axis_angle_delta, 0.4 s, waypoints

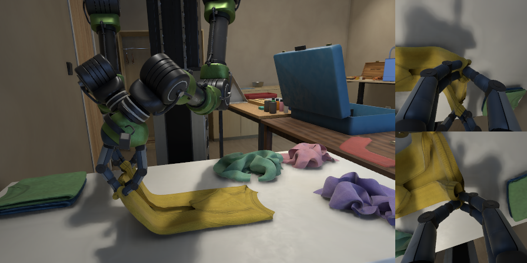R 474 4 924, 7 -7 -100, 8 -99 7, 0, tips 0 -9 145, 12 3 146, -12 4 145. L 594 56 924, 7 -13 -99, 34 -93 14, 1, tips 0 11 145, 12 -6 146, -12 -6 146. Base. Camera 1033 303 1149, -95 -19 -24, -18 98 -4

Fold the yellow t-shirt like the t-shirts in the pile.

right position: -1.8 4.7 3.8; rotation: -0.84 -0.50 0.23 3.8; thumb: 0.0 2.2 -1.2; index: 0.0 -1.8 -0.9; middle: 0.0 -1.5 -0.8
left position: -1.8 4.6 3.7; rotation: -0.92 -0.39 0.08 5.4; gripper: 0.0; thumb: 0.0 -2.3 -1.2; index: 0.0 1.8 -0.9; middle: 0.0 1.8 -0.9
base: 0.0 0.0 0.0
